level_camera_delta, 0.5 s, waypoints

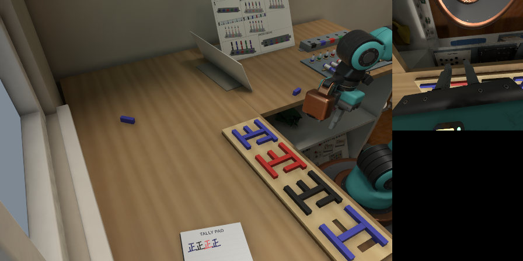R 391 550 670, -9 99 -6, 57 0 -82, 30. Base. Camera 644, 0 66 75, 100 1 0

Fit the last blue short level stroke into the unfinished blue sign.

R502511721506489493500 B500500500
